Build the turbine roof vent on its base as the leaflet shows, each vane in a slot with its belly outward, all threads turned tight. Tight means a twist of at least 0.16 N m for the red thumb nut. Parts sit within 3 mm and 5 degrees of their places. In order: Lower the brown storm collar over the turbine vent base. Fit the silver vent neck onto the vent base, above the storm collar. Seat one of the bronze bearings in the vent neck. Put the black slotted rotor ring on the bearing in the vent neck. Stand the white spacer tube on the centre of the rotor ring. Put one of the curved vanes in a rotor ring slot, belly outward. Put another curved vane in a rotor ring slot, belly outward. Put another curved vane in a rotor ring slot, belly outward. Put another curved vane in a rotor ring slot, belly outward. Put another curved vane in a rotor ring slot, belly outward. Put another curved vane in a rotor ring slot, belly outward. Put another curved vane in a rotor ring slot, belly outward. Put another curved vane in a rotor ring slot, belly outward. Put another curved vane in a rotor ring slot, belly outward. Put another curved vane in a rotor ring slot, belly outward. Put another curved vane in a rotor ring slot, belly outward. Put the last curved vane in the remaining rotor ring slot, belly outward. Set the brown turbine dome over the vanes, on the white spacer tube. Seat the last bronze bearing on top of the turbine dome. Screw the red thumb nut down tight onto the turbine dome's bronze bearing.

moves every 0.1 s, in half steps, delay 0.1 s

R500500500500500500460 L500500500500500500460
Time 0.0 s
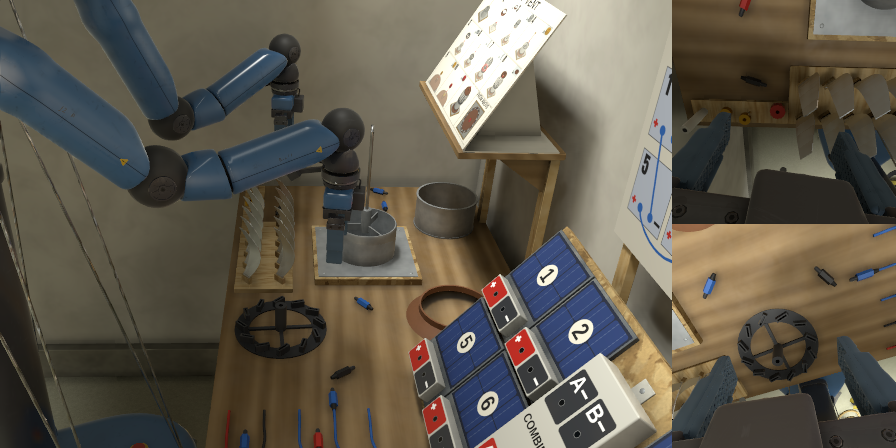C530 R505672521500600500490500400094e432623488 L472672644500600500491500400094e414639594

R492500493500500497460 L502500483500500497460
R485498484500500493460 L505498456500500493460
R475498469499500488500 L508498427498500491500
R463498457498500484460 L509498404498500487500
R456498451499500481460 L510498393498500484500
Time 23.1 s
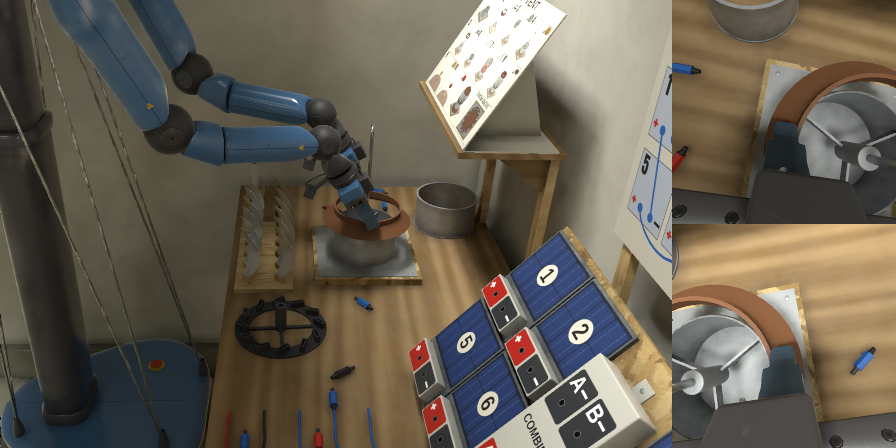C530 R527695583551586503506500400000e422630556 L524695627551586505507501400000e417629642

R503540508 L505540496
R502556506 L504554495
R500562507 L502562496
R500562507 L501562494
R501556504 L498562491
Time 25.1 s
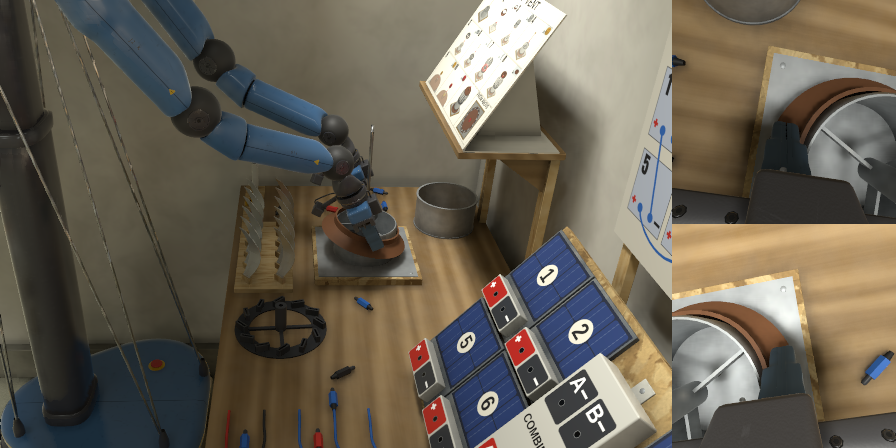C530 R530709583540592502506500400000e438620560 L527709629540592503506500400000e434618640

R492504496498500521500 L493504498497500520500
R493502498498500511500 L490504497498500514500
hold
hold
hold
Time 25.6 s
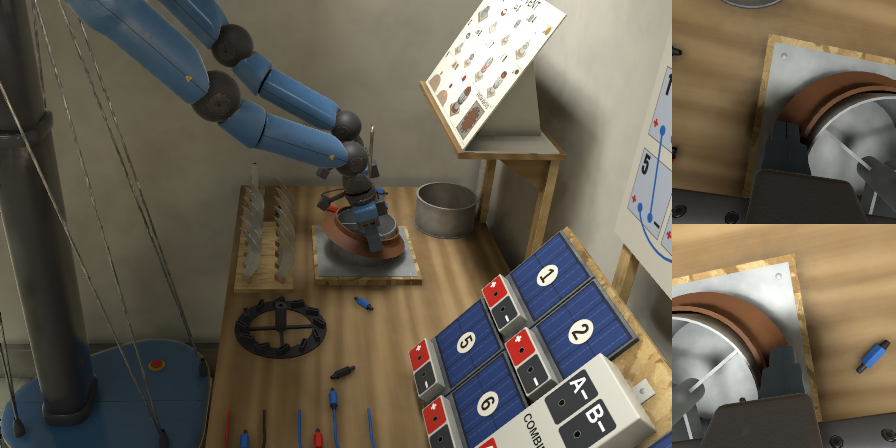C530 R529709582531595502506500400000e444615561 L527709629531595502506500400000e441611639

R493494500 L486500498
R491490502 L482496499
R491486502 L479494498
R491486502 L482492499
R493492500 L490494500
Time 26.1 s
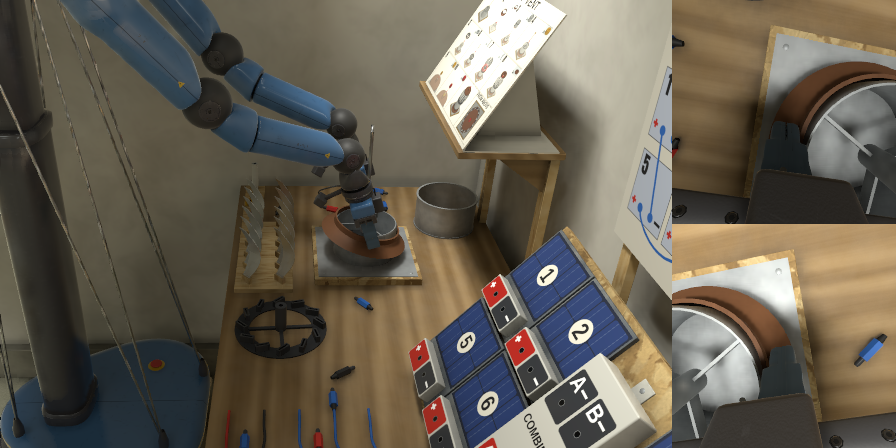C530 R527707582531595502506500400000e439619560 L523707629531595502506500400000e434618641

hold
hold
hold
hold
hold
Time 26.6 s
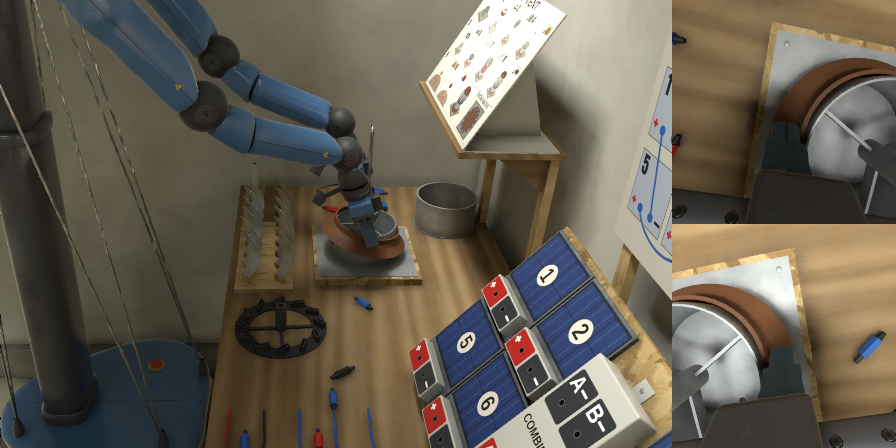C530 R527707582531595502506500400000e438619559 L523707629530595501506500400000e433618641

L497498502
L497498502
hold
hold
R500500503 L504500499
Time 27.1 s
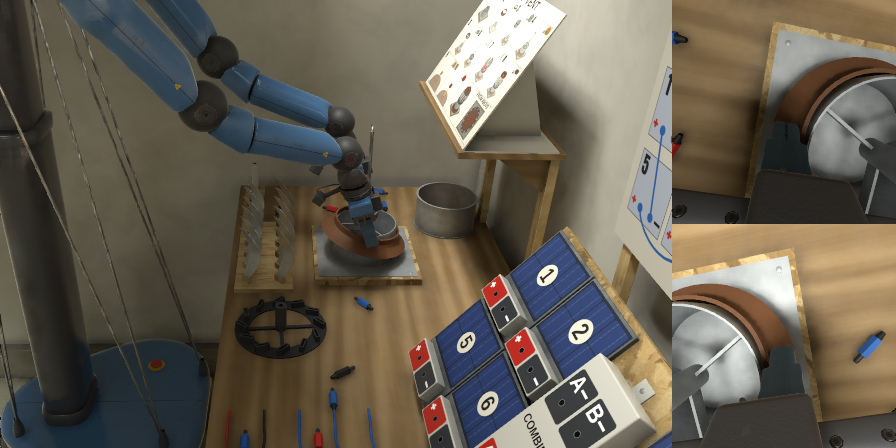C530 R527707582531595502506500400000e438619559 L523707629530595501506500400000e433619641

R501502504501498502500 L508500497
R502502506 L506500495
R500500507 L502500493
R500500510 L500500493
R499500508 L500498493
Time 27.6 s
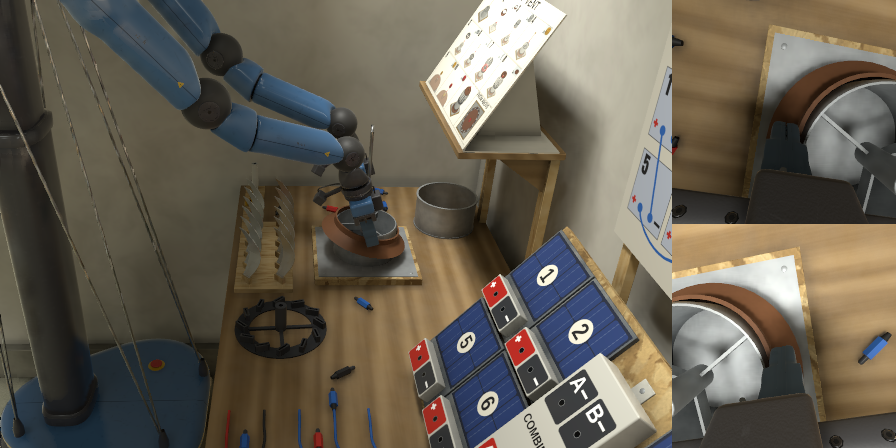C530 R527707584530595502507500400000e440618560 L524707628530595502506500400000e435617640

R499500508502500499500 L500498493
R499498508
R500494507502500493500 L500494493501500494500
R499488506502500486500 L500488493500500487500
R499484508502500483500 L500482493498500484500
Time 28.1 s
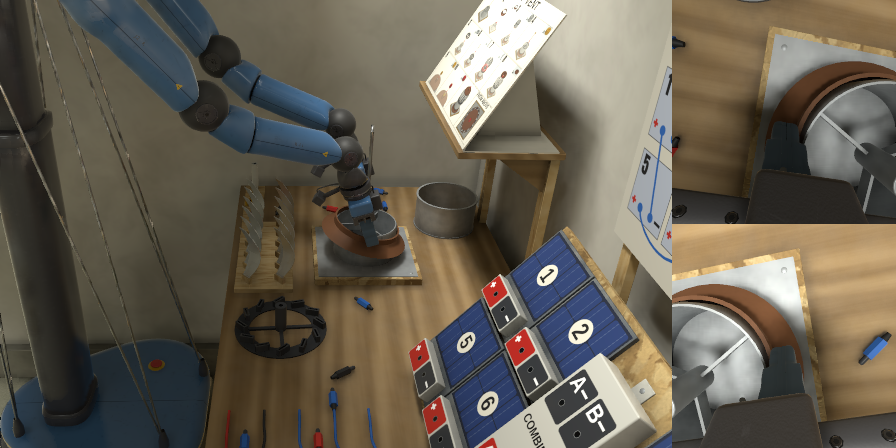C530 R527706584534594502506500400000e436621560 L524707628534594503507501400000e431620640

R499482508502498483500 L500482493498500484500
R498488507504498485500 L500488493498500484500
R500492507504500485500 L501492492500502483500
R500494507504500485500 L502492493501502484500
R498494507504498485500 L501492494499500486500
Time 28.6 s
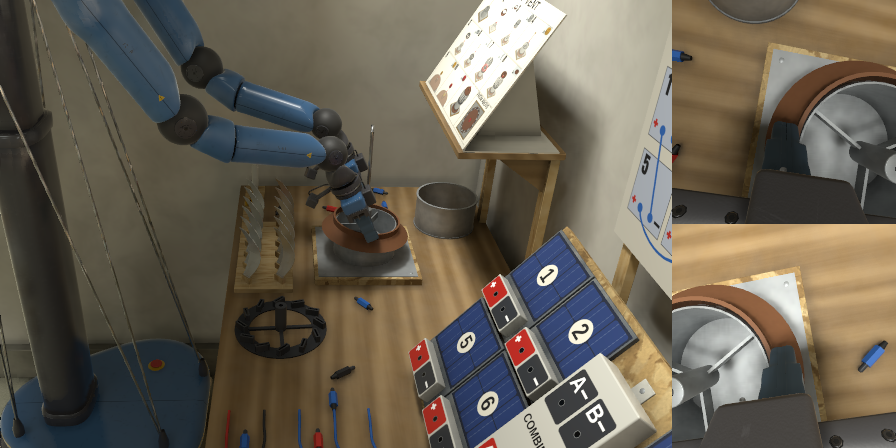C530 R527704584548588503506500400000e427627557 L524704628547588504506501400000e422626641

R498494507
hold
hold
hold
R500514507 L502514493
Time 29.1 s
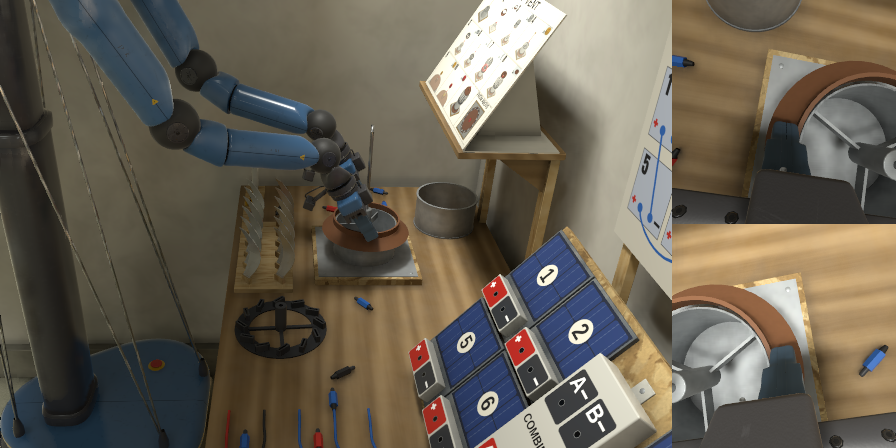C530 R527703584551586503506500400000e425628557 L524703628550586504507501400000e420627641

R500530507 L502530493
R500544507 L502544493
R500552507 L502552493
R500550507 L502548493
R500540507 L502538493
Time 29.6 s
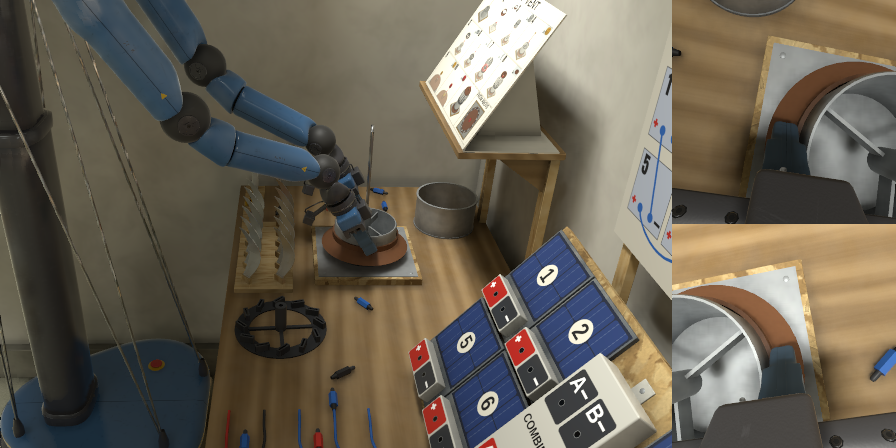C530 R527714584552586504506500400000e432624559 L524714628551586504507501400000e428622640

R499532508 L500530493
R499518508 L500516493
hold
L500504493500502500500
L500504493
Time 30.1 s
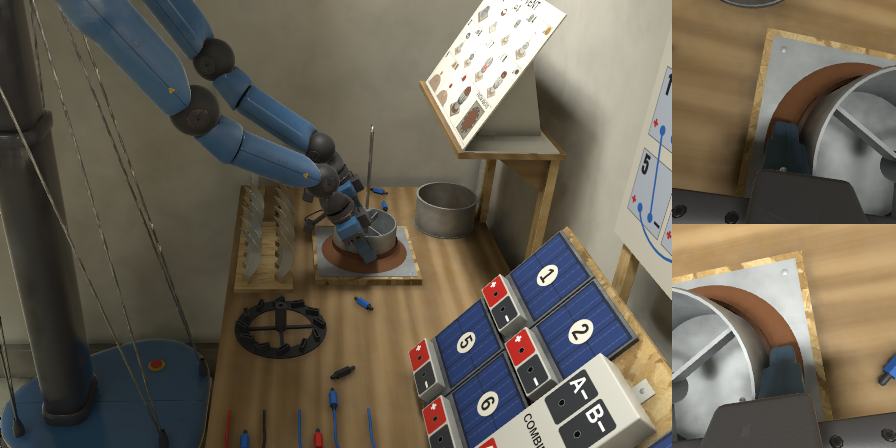C530 R527717584551586504506501400000e435622560 L524717628551586503507500400000e431620639

R499502506 L499504496
R500492497 L500500503
R502476486 L498494511
R502446479 L498476514
R499420481 L497458512
R495404484499496498500 L496444511
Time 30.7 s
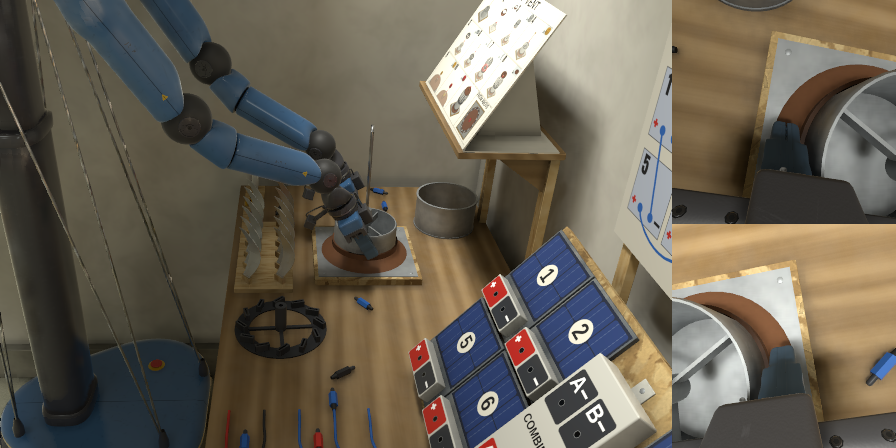C530 R527709581551586504507501400000e426628556 L524714630551586503506500400000e424625642

R495400484496488498500 L497434512
R492416483491470494500 L498430514
R486436485488452491500 L497432520499498498500
R481448484483438488500 L490438527499498496500
R476452485481428484500 L481442539499498496500
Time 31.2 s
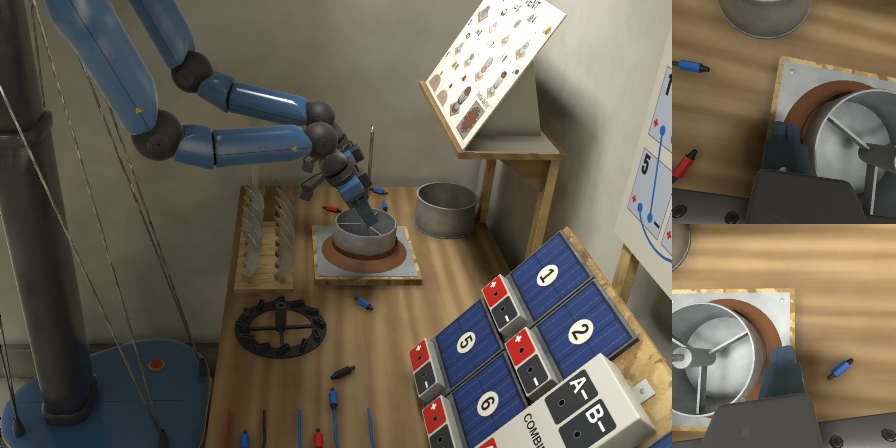C530 R524687577553584513534493406000e414633550 L523696635552585503507499400000e414631645

R475454486479426481500 L475452546497496492500
R475452486479426478500 L470462554497494490500
R476454488478428474500 L468470558499494488500
R476456488479428471500 L468472558497494490500
R476456488477430469500 L466472558497494490500
